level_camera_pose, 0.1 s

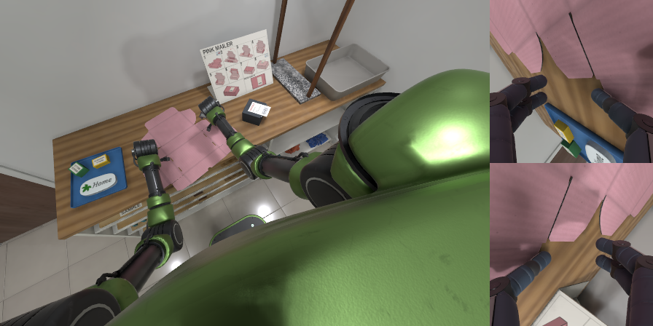R -211 758 650, -48 71 51, -79 -60 9, 54, tips 0 -34 145, 12 37 147, -12 37 147. L -490 759 382, -48 71 51, 6 60 -79, 53, tips 0 33 145, 12 -37 146, -12 -37 146. Base. Camera 1593, 0 90 43, 100 0 0
R447690412452571551421440509054t500500500i500500500m500500500 L378690345452571551506560421053t500500500i500500500m500500500 B500500500

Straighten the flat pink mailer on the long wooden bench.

R455690404456572554422440517064t500490501 L381690343457572555499560420064t500511501
